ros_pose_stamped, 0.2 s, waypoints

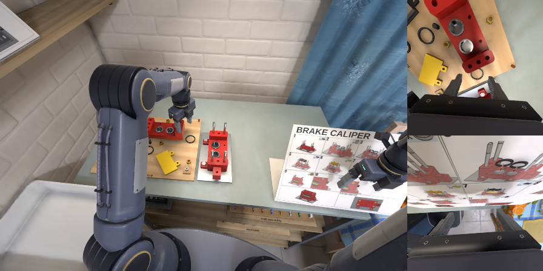R 383 -419 963, 0 0 -100, 12 -99 0, 100. L 558 207 922, 0 1 -100, 90 -43 0, 60. Base. Head 12 50. Camera 48 15 1502, 62 13 -77, 20 -98 0
right_pose: {position: {x: 0.3825, y: -0.4192, z: 0.9628}, orientation: {x: 0.998, y: 0.060, z: 0.001, w: 0.002}}
right_gripper: {position: 0.0999}
left_pose: {position: {x: 0.5576, y: 0.2072, z: 0.9224}, orientation: {x: -0.846, y: -0.533, z: -0.001, w: 0.003}}
left_gripper: {position: 0.0604}
base: {forward: 0.0000, left: 0.0000, turn_left: 0.000}
head: {pan: 0.203, tilt: 0.878}

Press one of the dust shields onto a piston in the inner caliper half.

right_pose: {position: {x: 0.3825, y: -0.4192, z: 0.9624}, orientation: {x: 0.998, y: 0.060, z: 0.001, w: 0.002}}
left_pose: {position: {x: 0.5559, y: 0.1846, z: 0.8918}, orientation: {x: -0.868, y: -0.496, z: 0.001, w: -0.001}}
base: {forward: -0.0001, left: 0.0000, turn_left: 0.000}
